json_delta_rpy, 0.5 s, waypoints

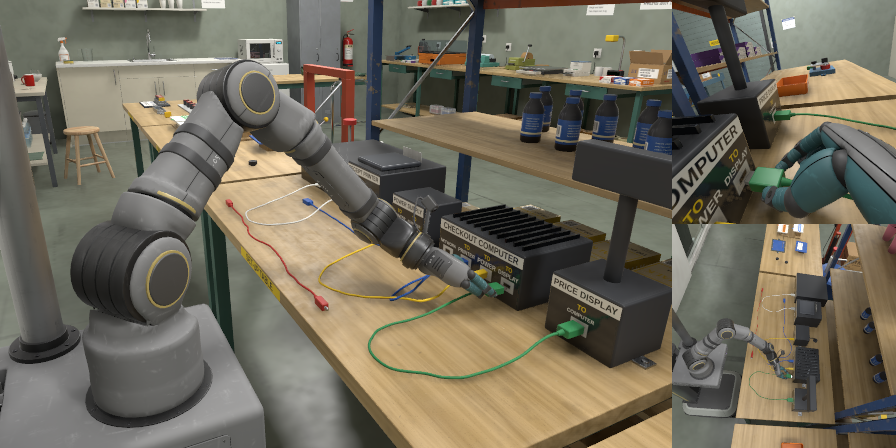R 593 -1 38, 81 -13 -57, -17 -99 -1, 9, tips 12 24 104, 13 54 105, 6 38 52. Base. Camera 27 -592 444, 41 84 -35, 90 -44 0

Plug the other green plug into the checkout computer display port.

{"arm": {"position": {"x": 10.2, "y": 0.7, "z": 0.3}, "rotation": {"roll": 0.4, "pitch": 0.0, "yaw": -0.2}, "grip": 0.00, "thumb": {"thumb_x": 1.3, "thumb_y": 11.5, "thumb_z": -3.1}, "index": {"index_x": 1.7, "index_y": -11.3, "index_z": -3.3}, "middle": {"middle_x": 0.0, "middle_y": 0.0, "middle_z": -0.1}}, "base": {"forward": 0.0, "left": 0.2, "turn_left": 0.0}}
